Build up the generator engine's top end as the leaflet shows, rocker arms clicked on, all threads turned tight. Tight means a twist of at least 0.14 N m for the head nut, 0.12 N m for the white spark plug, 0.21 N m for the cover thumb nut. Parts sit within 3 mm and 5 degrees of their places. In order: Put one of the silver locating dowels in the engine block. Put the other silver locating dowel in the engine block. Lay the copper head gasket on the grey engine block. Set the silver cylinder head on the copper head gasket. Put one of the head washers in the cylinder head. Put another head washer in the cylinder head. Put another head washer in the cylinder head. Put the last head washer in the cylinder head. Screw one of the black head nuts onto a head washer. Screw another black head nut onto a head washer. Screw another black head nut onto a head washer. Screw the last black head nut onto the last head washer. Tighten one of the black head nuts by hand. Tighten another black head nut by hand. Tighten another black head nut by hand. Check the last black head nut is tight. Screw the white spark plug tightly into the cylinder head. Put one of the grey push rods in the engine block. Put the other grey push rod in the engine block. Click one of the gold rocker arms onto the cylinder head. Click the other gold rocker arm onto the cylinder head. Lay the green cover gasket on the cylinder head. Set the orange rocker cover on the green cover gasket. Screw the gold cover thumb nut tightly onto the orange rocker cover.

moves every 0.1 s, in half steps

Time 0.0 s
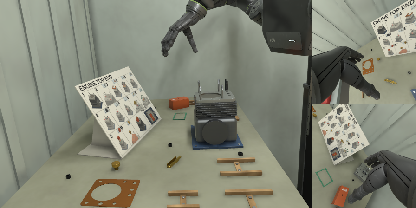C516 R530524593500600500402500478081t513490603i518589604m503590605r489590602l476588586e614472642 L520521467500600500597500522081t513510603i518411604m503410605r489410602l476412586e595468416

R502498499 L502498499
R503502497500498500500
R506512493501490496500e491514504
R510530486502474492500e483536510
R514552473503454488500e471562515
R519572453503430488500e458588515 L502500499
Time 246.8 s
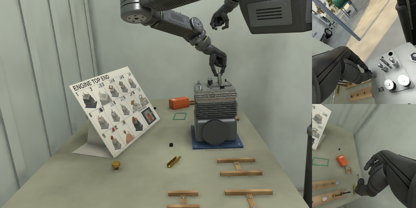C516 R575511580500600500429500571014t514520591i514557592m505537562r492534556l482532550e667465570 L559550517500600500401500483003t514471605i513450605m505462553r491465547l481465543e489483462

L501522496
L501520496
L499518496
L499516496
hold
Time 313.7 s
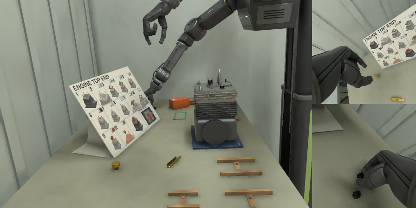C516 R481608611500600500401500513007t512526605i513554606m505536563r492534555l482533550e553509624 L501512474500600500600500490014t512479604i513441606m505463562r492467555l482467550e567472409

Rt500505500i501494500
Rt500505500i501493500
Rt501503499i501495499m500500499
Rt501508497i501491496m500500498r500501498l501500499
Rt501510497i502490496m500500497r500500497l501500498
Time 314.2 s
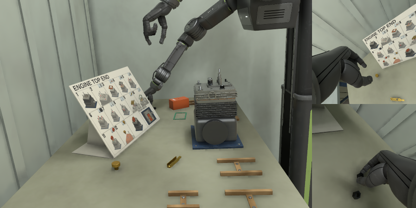C516 R480608611500600500401500512002t513528605i513550606m505536562r492534555l482533550e553509624 L501512474500600500600500490014t512479604i513441606m505463562r492467555l482467550e567472409

Rt501511496i502489496
Rt501511497m500500497r500500498l501500498
Rr500500498l500500498
Rt501510497m500500497r500500498
Rr500500498l500500498
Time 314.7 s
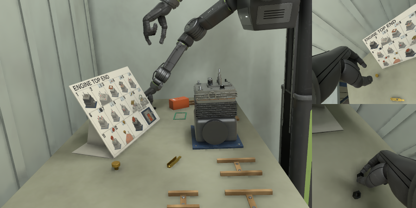C516 R480608611500600500401500512001t513529605i513550606m506537557r492534551l482533546e553509624 L501512474500600500600500490014t512479604i513441606m505463562r492467555l482467550e567472409

hold
R504496501m500500497r499500498l500501498
R504482499
R505462495500498500500
R513436483500490500500m500501498r500501499l500501499
R524414467500482500500
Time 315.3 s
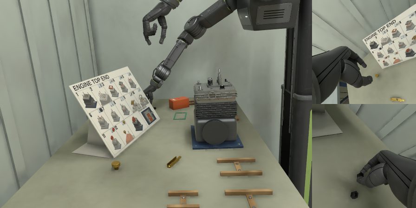C516 R481603610500600500401500511002t513529605i513550606m506537554r491534549l482534544e554506628 L501512474500600500600500490014t512479604i513441606m505463562r492467555l482467550e567472409

R534392451500476500500e512416561
R539374440498470499500
R543364433498468499500r500501499l500501499
R546360430498466499500
R548358430501464498500e515400537
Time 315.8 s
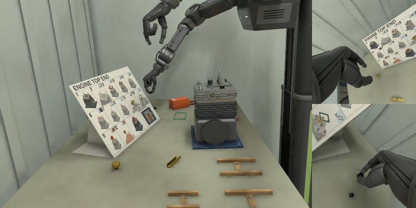C516 R488579599499600500400499492002t513529605i513550606m506538553r492535547l481535543e557489640 L501512474500600500600500490014t512479604i513441606m505463562r492467555l482467550e567472409

R549358429501464498500e513402528
R549360427501462498500e513406522
R554368419499460498500e514426518
R562392403499452498500e507442506
R573420387498444499500e490456491
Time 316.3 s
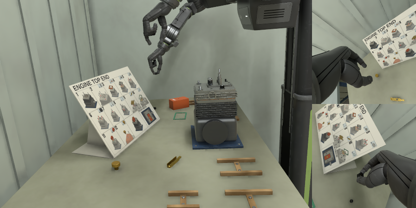C516 R498553584500600500406500467002t513529605i513550606m506538553r492535547l481536543e560473645 L501512474500600500600500490014t512479604i513441606m505463562r492467555l482467550e567472409

R581454373500436500500
R585476366500434500500
R586490362500432500500
R589496361498430499500
R589498361498430499500e432484425
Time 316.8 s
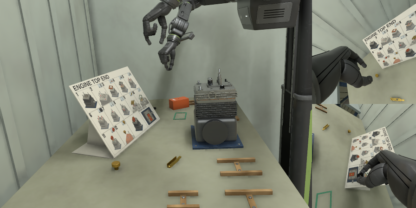C516 R514547558499600500429500429002t513529605i513550606m506538553r492535547l481536543e552469638 L501512474500600500600500491014t512479604i513441606m505463562r492467555l482467550e567472409

R591500361498430499500e428486409
R589500361500430500500
R588500363501432498500
R584498370500436500500
R575498386498442499500
